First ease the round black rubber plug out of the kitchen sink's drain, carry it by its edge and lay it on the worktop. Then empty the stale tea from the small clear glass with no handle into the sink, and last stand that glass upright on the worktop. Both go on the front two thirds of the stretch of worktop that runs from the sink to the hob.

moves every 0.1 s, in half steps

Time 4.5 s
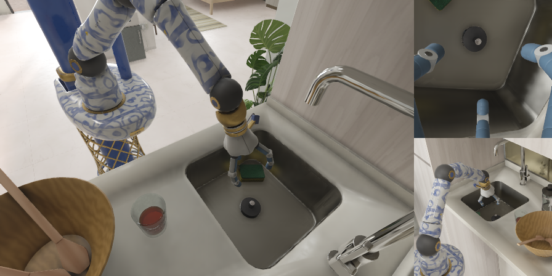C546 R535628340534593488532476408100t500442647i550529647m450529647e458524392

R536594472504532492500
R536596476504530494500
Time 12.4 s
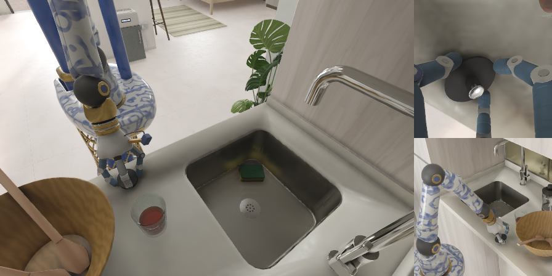C546 R448625329519591464444480420050t500463646i520511644m468521646e421502397

R500496500t500498500i502502500m498500500
Rt500498500i503502500m498500500
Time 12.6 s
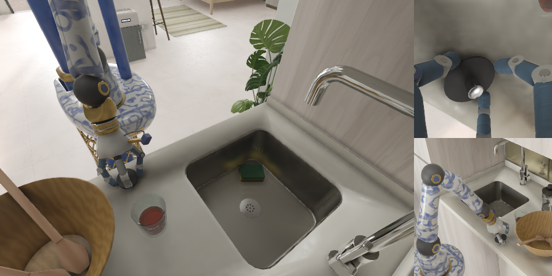C546 R448625329519591464444480420054t500460646i521512644m466521647e421502397

R502496500t500498500i503502500m498500500
R502492500t500495500i508504501m495502500
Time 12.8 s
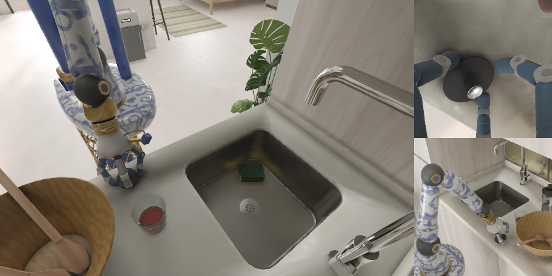C546 R448625329519591464444480420058t500459646i523514644m464522647e421502398

R500480500t500488500i517510502m490505500
R500466500502502500500t500484500i521512502m486507500
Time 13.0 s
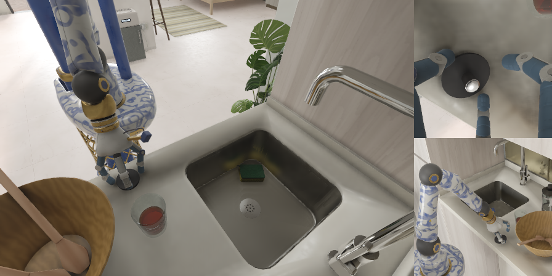C546 R448622329519591464444480420075t500451647i533519646m459525647e421501400

R502442500506506500500t500486500i520511502m487506500
R504424498510512502500t500494500i513507501m493503500e484490550
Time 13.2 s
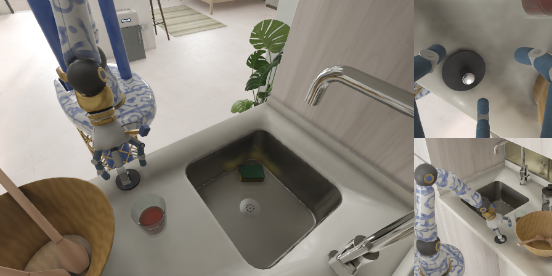C546 R449615329518592466442482421096t500442647i546526647m450529647e419500404

R506414492516518506500i507504500m498501500
R512414480522524508500
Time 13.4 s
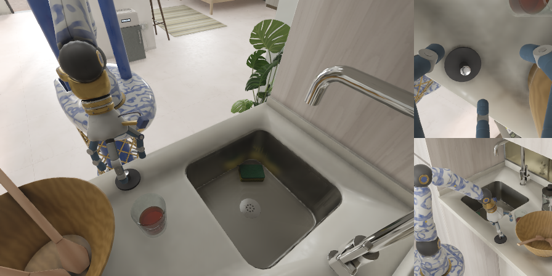C546 R449606328514595471436486424100t500442647i549528647m450529647e418499408

R524432462524528508500
R542454446524528508500
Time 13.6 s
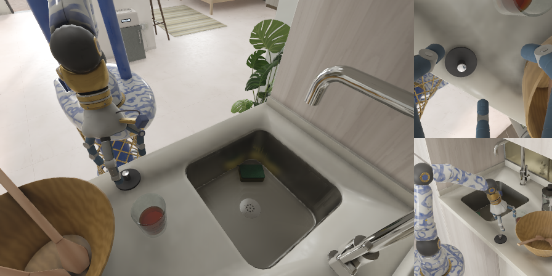C546 R452599324509597478429490430100t500442647i550529647m450529647e423500408

R559476431524526506500
R567490423524526506500
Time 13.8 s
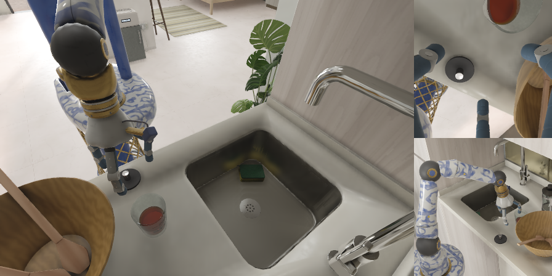C546 R458597316504599486422494437100t500442647i550529647m450529647e435506402

R565500423522524504500
R557504431518522504500
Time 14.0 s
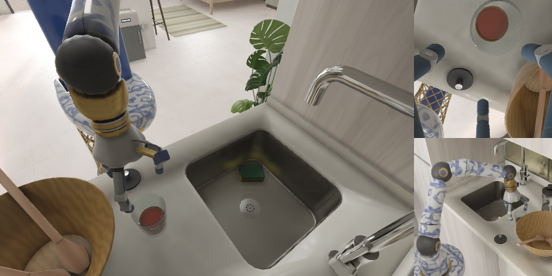C546 R464597308501600494417497444100t500442647i550529647m450529647e446514392

R542504446514518502500
R530504462510512500500
